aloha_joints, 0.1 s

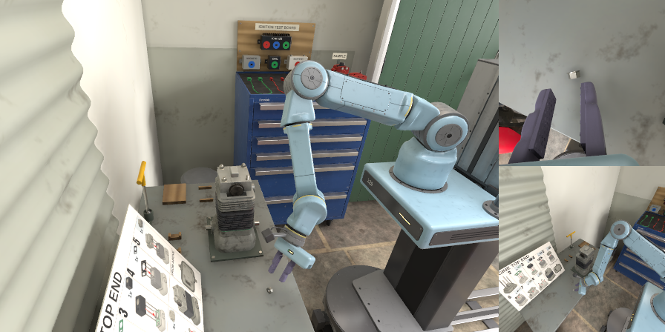R joints 14 71 33 119 20 -43 138, 552 157 57, 51 34 -79, 55 -83 0, 27. Torso joints 574. Camera 746 663 691, -18 -84 -51, -98 18 5
[0.249, 1.238, 0.576, 2.081, 0.355, -0.757, 2.414, 0.38, 0.574]

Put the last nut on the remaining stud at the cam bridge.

[0.291, 1.297, 0.604, 2.085, 0.298, -0.843, 2.439, 0.38, 0.574]
